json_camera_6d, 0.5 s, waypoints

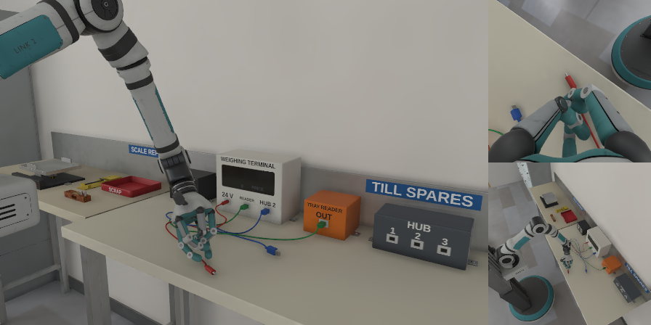R -93 215 878, 36 87 -35, -44 49 76, 34, tips 0 31 94, -6 2 129, 13 18 147, -13 18 147, 17 6 111. Base. Camera 438, 0 -98 -21
{"arm": {"position": [-0.093, 0.215, 0.878], "rotation": [-0.825, 0.120, -0.553, -0.436, 0.487, 0.757], "gripper": 0.034, "thumb": [0.000, 0.031, 0.094], "index": [-0.006, 0.002, 0.129], "middle": [0.013, 0.018, 0.147], "ring": [-0.013, 0.018, 0.147], "little": [0.017, 0.006, 0.111]}, "base": [0.000, 0.000, 0.000]}

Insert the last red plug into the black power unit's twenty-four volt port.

{"arm": {"position": [-0.085, 0.233, 0.868], "rotation": [-0.804, 0.124, -0.581, -0.459, 0.492, 0.740], "gripper": 0.033, "thumb": [0.000, 0.028, 0.101], "index": [-0.018, 0.006, 0.113], "middle": [0.013, 0.019, 0.147], "ring": [-0.013, 0.018, 0.147], "little": [0.019, 0.006, 0.110]}, "base": [0.000, 0.000, 0.000]}
